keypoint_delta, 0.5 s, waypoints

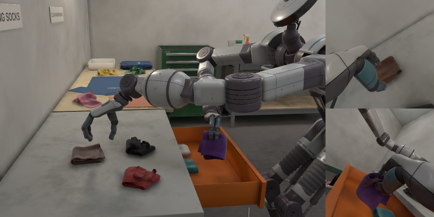R 251 572 1351, -13 67 -73, -12 -74 -66, 9, tips 24 44 152, 30 73 154, 6 73 153. L -254 492 1180, -9 100 -2, 97 9 22, 65, tips 21 -16 153, 30 -101 155, 5 -101 155. Base. Camera 1394, 0 30 95, 100 -1 0

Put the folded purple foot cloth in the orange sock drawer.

R503515460541497498550511508t498507498i500495498m500498499 L500500500504501501496500499t500500500m500501500 B500500500
